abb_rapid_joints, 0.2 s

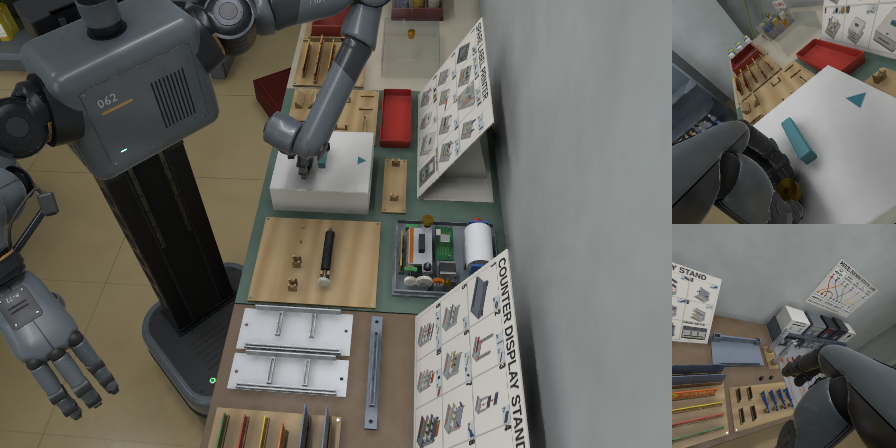R joints 34 71 0 122 69 -98 39, 539 -320 476, 0 0 -100, 100 0 0, 96, tips 17 -13 122, 29 106 123, 6 107 125, -18 107 121. L joints 60 88 -111 139 -116 81 24, 158 305 100, 4 -4 -100, 69 -72 6, 21, tips 16 -26 124, 25 -65 125, 6 -64 125, -13 -42 57. Torso joints 732. Base. Camera 1017 -272 1125, -50 39 -77, 65 76 -5
T_ROB_R: MoveAbsJ [34.1,71.4,-0.2,122.0,68.8,-97.8,39.4], vmax, fine, tool0;
T_ROB_R: g_MoveTo 96.0;
T_ROB_R: Set_thumb [16.8,-12.7,121.9];
T_ROB_R: Set_index [29.1,106.0,123.5];
T_ROB_R: Set_middle [5.6,107.0,124.6];
T_ROB_R: Set_ring [-18.0,106.8,121.1];
T_ROB_L: MoveAbsJ [60.2,87.5,-111.4,138.5,-115.9,81.1,24.4], vmax, fine, tool0;
T_ROB_L: g_MoveTo 21.5;
T_ROB_L: Set_thumb [16.3,-26.4,123.8];
T_ROB_L: Set_index [25.1,-64.9,124.6];
T_ROB_L: Set_middle [5.6,-63.8,124.7];
T_ROB_L: Set_ring [-13.5,-41.9,57.1];
Set_torso [732.5];
Set_base [0.0,0.0,0.0];

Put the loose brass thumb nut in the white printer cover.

T_ROB_R: MoveAbsJ [34.2,71.4,-0.3,122.1,68.9,-97.9,39.4], vmax, fine, tool0;
T_ROB_L: MoveAbsJ [60.1,87.7,-111.4,138.4,-115.9,80.7,24.1], vmax, fine, tool0;
T_ROB_L: g_MoveTo 28.4;
T_ROB_L: Set_thumb [16.3,-22.4,123.7];
T_ROB_L: Set_index [25.7,-71.0,124.6];
T_ROB_L: Set_middle [5.6,-68.8,124.6];
T_ROB_L: Set_ring [-13.4,-41.4,59.0];
Set_base [0.1,0.0,0.0];
